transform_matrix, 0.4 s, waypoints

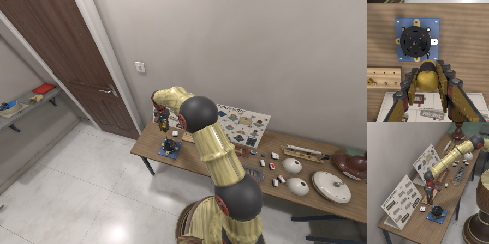R 595 377 235, -1 -1 -100, 17 99 -1, 31. Base. Camera 54 202 958, 64 4 -77, 7 -100 0
matrix: -0.985 0.172 -0.013 0.595 0.172 0.985 -0.008 0.377 0.011 -0.010 -1.000 0.235; gripper: 0.031
base: 0.000 0.000 0.000

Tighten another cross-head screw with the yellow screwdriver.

matrix: -0.427 0.904 -0.009 0.596 0.904 0.427 -0.009 0.376 -0.004 -0.012 -1.000 0.232; gripper: 0.022
